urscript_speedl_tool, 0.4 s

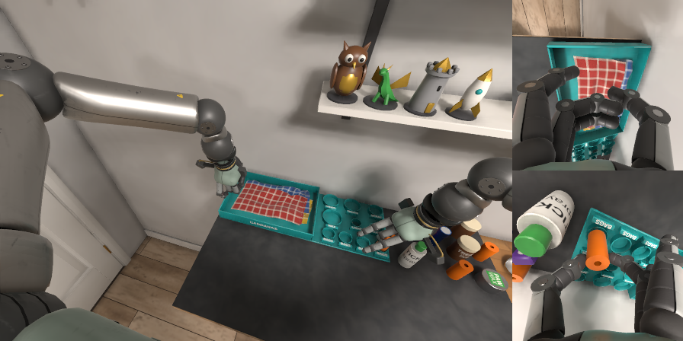R 381 571 326, -6 97 23, -98 -1 -21, 26, tips 0 -23 145, 23 87 141, 0 21 147, -23 78 145. L -68 535 489, 10 95 29, 30 -31 90, 0, tips 0 22 137, 23 -32 146, 0 20 110, -23 20 110. Base. Camera 651, 0 69 72, 100 0 0

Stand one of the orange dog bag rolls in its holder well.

speedl(in_tool([0.006, 0.000, 0.024, 0.00, 0.00, 0.00]), a=5) # right
rq_move(232) # right
set_thumb([0.000, 0.000, 0.000]) # right
set_index([0.000, 0.000, 0.000]) # right
set_middle([0.000, 0.000, 0.000]) # right
set_ring([0.000, 0.000, 0.000]) # right
speedl(in_tool([0.000, 0.000, 0.000, 0.00, 0.00, 0.00]), a=5) # left
rq_move(255) # left
set_thumb([0.000, 0.000, 0.000]) # left
set_index([0.000, 0.000, 0.000]) # left
set_middle([0.000, 0.000, 0.000]) # left
set_ring([0.000, 0.000, 0.000]) # left
set_base([0.000, 0.000, 0.000])
